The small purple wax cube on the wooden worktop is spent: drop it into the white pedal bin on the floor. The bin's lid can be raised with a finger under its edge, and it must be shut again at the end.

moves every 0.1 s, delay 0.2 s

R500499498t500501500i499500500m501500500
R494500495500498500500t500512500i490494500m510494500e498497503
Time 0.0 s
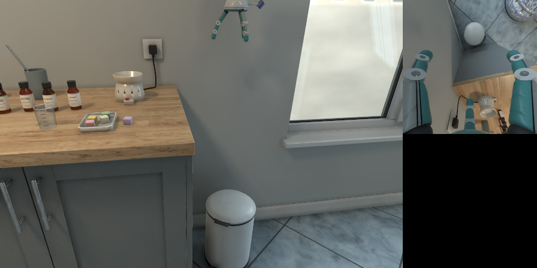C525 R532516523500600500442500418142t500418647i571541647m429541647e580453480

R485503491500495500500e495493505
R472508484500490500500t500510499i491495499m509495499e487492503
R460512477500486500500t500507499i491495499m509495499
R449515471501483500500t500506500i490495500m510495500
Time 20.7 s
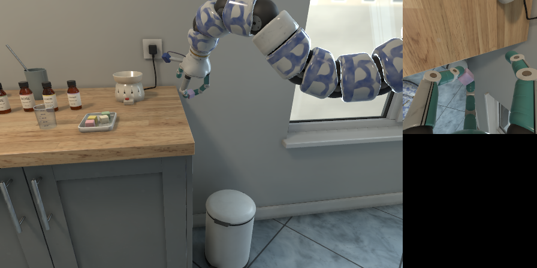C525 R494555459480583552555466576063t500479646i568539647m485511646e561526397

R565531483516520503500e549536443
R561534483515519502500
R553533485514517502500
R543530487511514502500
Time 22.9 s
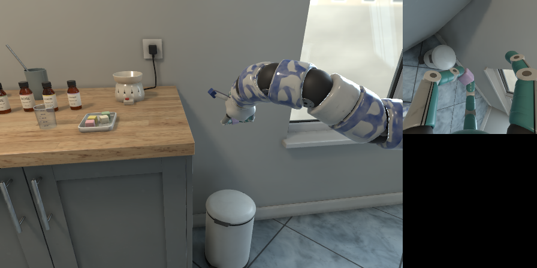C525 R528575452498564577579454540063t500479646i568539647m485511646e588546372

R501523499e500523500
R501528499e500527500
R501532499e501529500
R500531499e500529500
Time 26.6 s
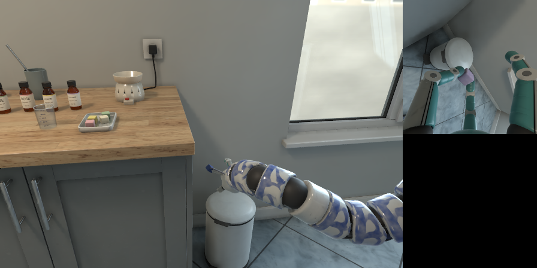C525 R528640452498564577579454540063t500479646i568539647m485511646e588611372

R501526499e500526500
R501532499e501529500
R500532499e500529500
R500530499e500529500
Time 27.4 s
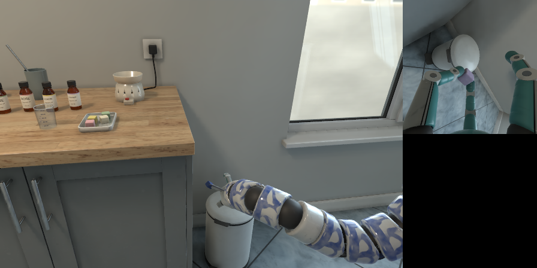C525 R528659452498564577579454540063t500479646i568539647m485511646e588629372

R500526499e499528501
R500527500e500529501
R500529500e500529501
R501528500e500528500
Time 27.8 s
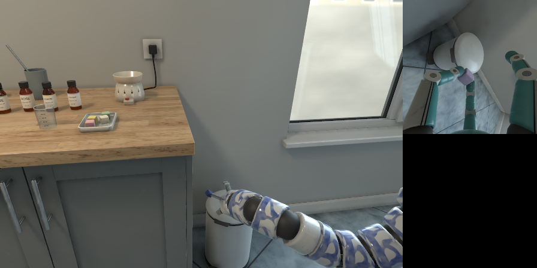C525 R528667452498564577579454540063t500479646i568539647m485511646e588638372

R501527499e500527500
R500525499e499526500
R500525499e499526500
R500526499e499527500
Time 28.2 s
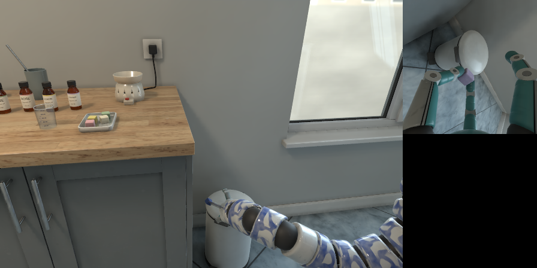C525 R528676452498564577579454540063t500479646i568539647m485511646e588646372

R500527499e499528500
R500527499e499528500
R500526499e499528500
R500528500e500528500
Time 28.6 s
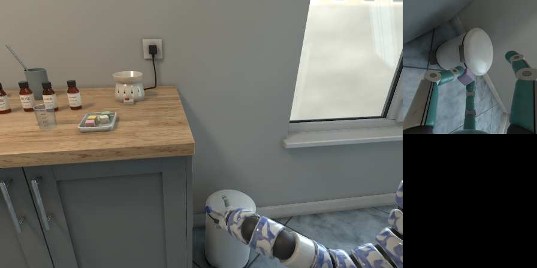C525 R528686452498564577579454540063t500479646i568539647m485511646e588655372

R500527500e500528501
R500527500e500528501
R501527499e500528500
R501526499e499528500
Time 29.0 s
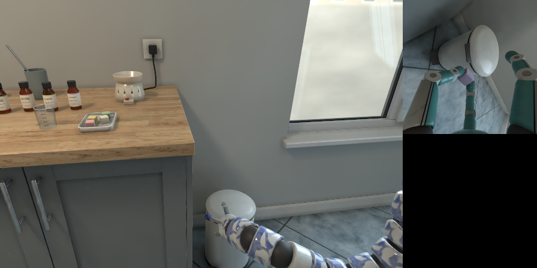C525 R528693452498564577579454540063t500479646i568539647m485511646e588664372

R500524499e499527500
R500518500e498524501
R500512500e498517501
hold
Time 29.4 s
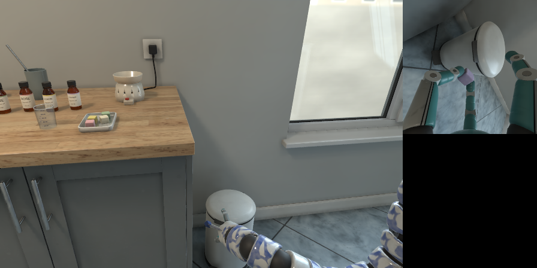C525 R528702452498564577579454540063t500479646i568539647m485511646e588673372

R500503499
hold
hold
hold
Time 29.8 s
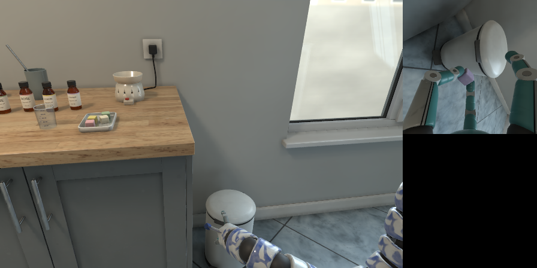C525 R528703452498564577579454540063t500479646i568539647m485511646e588675372

R500501500
R499508501502501500500
R498517502503502501500
R497529502505503501500
R496539503507504502500
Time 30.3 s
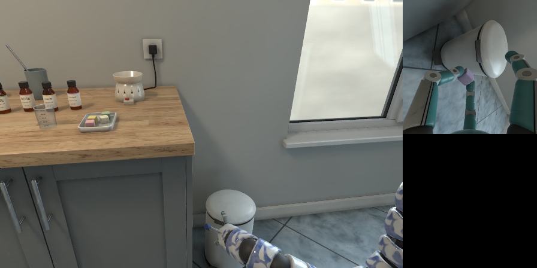C525 R528704452498563578579453540063t500479646i568539647m485511646e588676372

R495550504509505502500
R494558505510506503500
R493562505510505503500
R494561506510505503500e486519514
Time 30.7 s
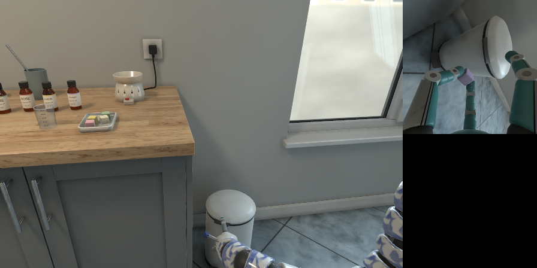C525 R526717453502556583582451531063t500479646i568539647m485511646e587682372

R495552510508504503500e483514515
R497543514507504503500
R500528521
R502514527
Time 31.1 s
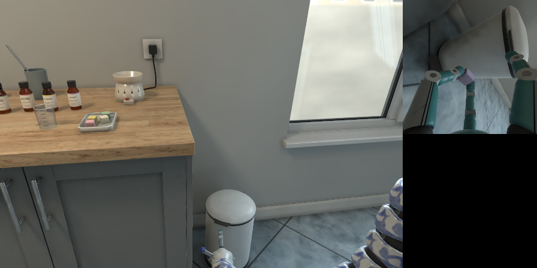C525 R524736456506546589584450520063t500479646i568539647m485511646e581687376

R505501528
R505491525
R503482517
R502474509499500500500
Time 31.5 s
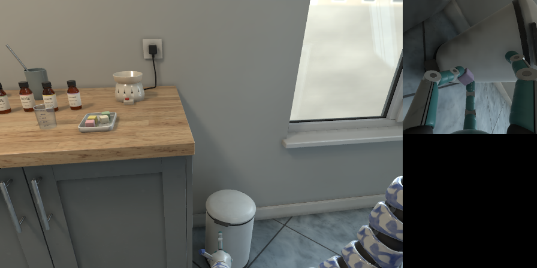C525 R525741464507544589585451517063t500479646i568539647m485511646e580687382

R502466504497500500500
R502459503495500501500
R503454505494500501500t500503501i505503499m498499501
R505452508494501501500t500504501m497498502
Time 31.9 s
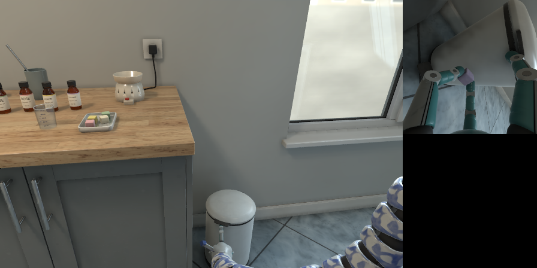C525 R526733467506547588586452519062t500479646i567538647m485511646e582685383

R506452510495502500500t500506500i506505497m497496501
R506452512497503500500t500507499i507507497m500494500
R506452515499504500500t500507497i508508495m504493497
R507454519502505499500t500505496i508507495m509492495
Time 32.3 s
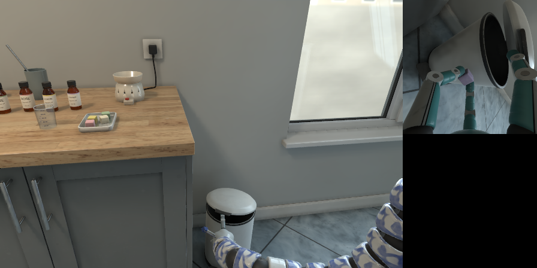C525 R527716470507553584586455522068t500482648i573542646m479511649e583681384

R509457525505505499500
R510461530508505499500
R513466534509505498500
R514470535510505498500
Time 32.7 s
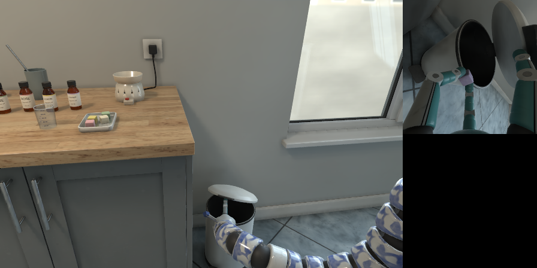C525 R529704476510552585587454518072t500482646i577547643m480511648e581677389

R514472534510505498500
R513475532510504498500
R511479527508504499500
R509483521506503499500
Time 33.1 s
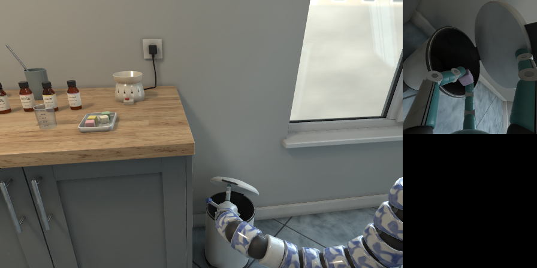C525 R534694488516543589587451508073t500481646i579548642m480511648e581676397

R505488513504502500500
Rt500499501i501501499
Ri499499500
R500498500501500500500i499498501
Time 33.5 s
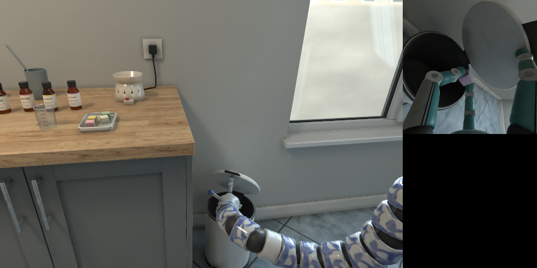C525 R536689494519537591586449502073t500481646i579548642m480510648e580676400

Rt500504499m505494497
Rt500507497i498498501m505494497
Rt500486499i492494504m490506500
Rt500477502i488491506m483509504
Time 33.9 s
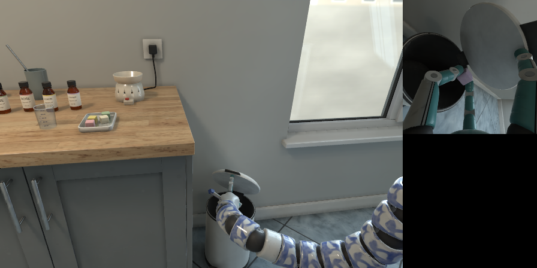C525 R536689495519536591586449502073t500477648i578546642m483509647e581676400

Rt500475503i488490506m483510504
Rt500475500i491493505m483510503
Rt500478499i499498502m483510501
Rt500483499i505504499m482510500
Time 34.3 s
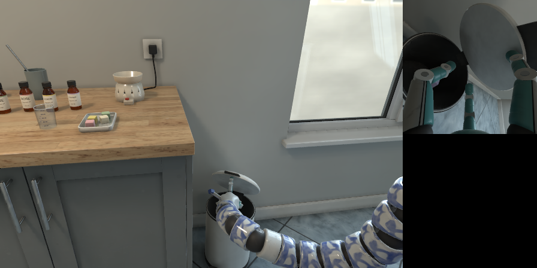C525 R536689495519536591586449502094t500450650i565535649m465519650e581676400

Rt500489500i514511493m482510499
Rt500491499i513513492m485509498
Rt500492499i509511493m488507498
Rt500492499i506507494m491506498
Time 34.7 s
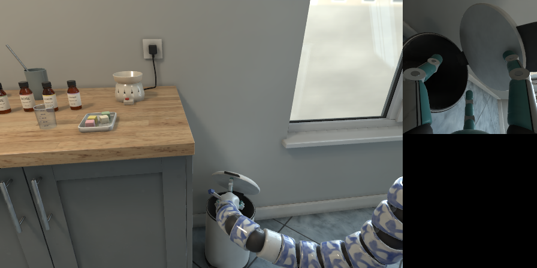C525 R536689495519536591586449502126t500432649i572541647m445530651e581676400

Rt500493499i505503496m493504499
Rt500493499i503499498m494504499
Rt500492498m495503499
Rt500494498i501499499
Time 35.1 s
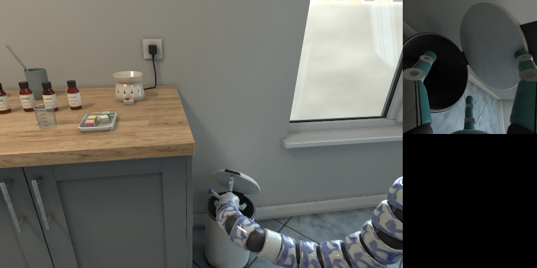C525 R536689495519536591586449502142t500421648i578549641m433537648e581676400

Ri501500498
Ri502500498
hold
Ri502501498
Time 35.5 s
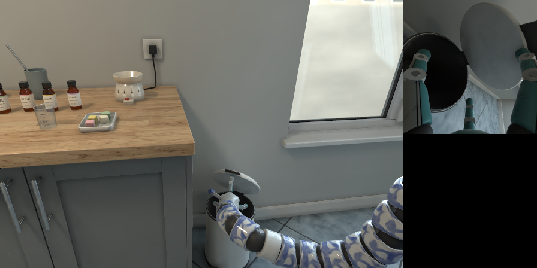C525 R536689495519536591586449502142t500414645i580547640m429539648e581676400

R500498500
Ri502501498
Ri502500498
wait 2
R498503493498499500500
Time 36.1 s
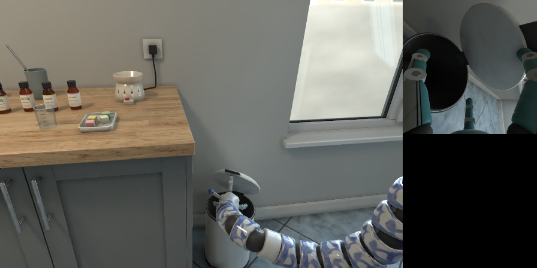C525 R536688495519536591586449502142t500414645i581547638m429539648e580676401

R496508487496498500500i499499500
R492514479494497501500i498498500
R490518473493497501500
R488523468491496502500
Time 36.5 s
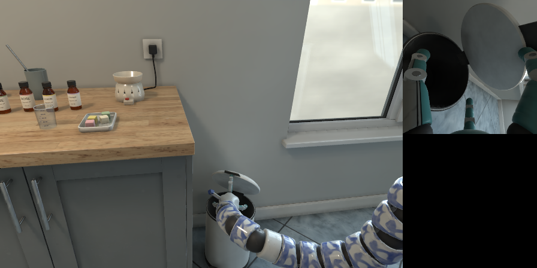C525 R535690493518538591586449504142t500414645i582547637m429539648e581676398

R487525464490496502500t500501500
R487530462490495502500i499499500
R487534462491495501500i498498500
R490539467493495500500i498498501
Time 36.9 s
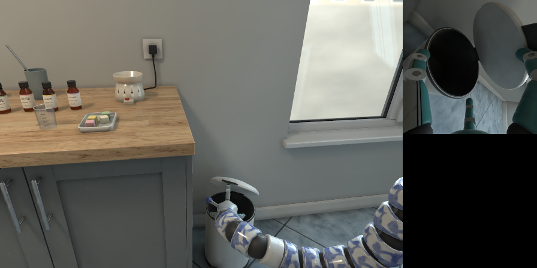C525 R531697482513547587587452512142t500415645i579545637m429539648e581676391

R491543472495495500500i498498500
R493546479498496500500i498498500
R494547484501496501500i498498500
R495545487503497501500i498498500
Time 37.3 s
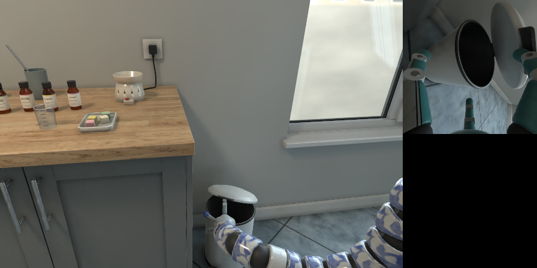C525 R528713471509553584586453521142t500415645i575541638m429539648e582680385

R496541489504498500500
R496533492505499500500i499499500
R497528494504499500500
R498520496503499500500
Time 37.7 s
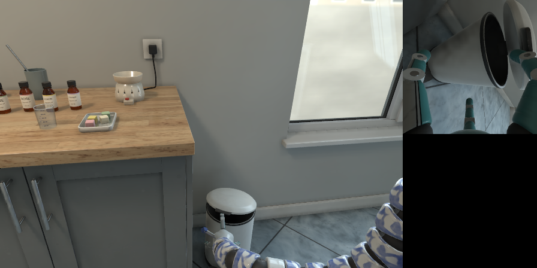C525 R526726468507549587585452520142t500415645i573539639m429539648e583684383

R499515498502500500500
R499509499
R499505500501500501500
R500504500
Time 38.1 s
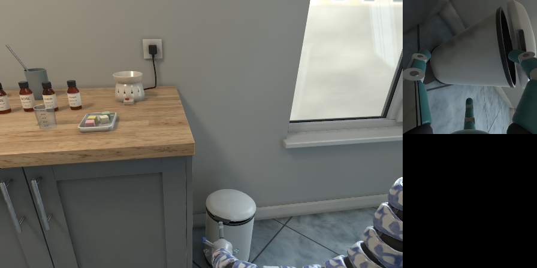C525 R525732467507546589585451519142t500415645i572538639m429539648e582686383

R500504500501500500500
R501505500
R500505500501500500500
R500505500
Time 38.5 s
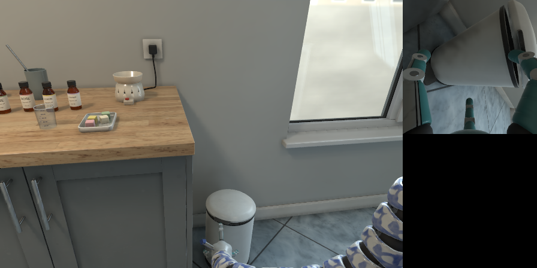C525 R525734467507545589585451518142t500415645i572538639m429539648e581686383

R500504500
R500504500
R500505500501500500500
R500508498
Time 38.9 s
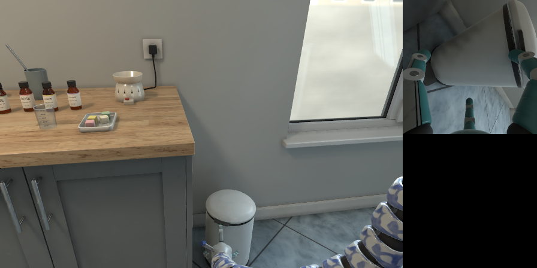C525 R525736467507545589585451518142t500415645i572538639m429539648e581687383

R499510495
R498507486t500502501m500501499
R497503477
R496498468t500502501
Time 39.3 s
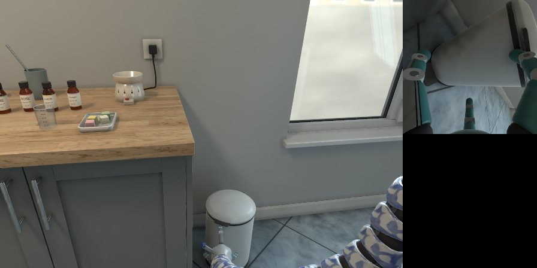C525 R525739466507544590585451518142t500415645i573538639m429539648e580687382

R495496463
R495496464m499501500
R495496468t500501500
R496497478
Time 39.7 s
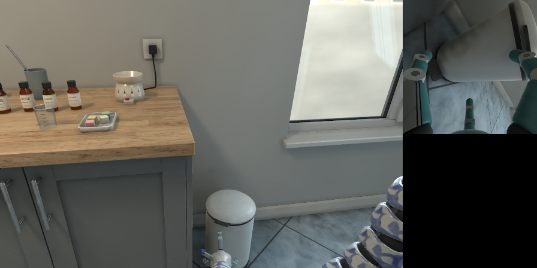C525 R524738457506544590585451518142t500417646i573538639m430540647e580687376

hold
hold
hold
hold
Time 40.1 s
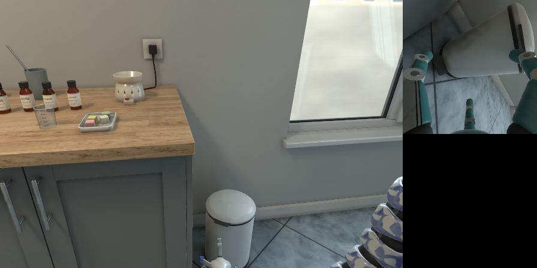C525 R523738450506544590585451518142t500418646i573538639m429541647e580686372

R501499500
hold
hold
hold
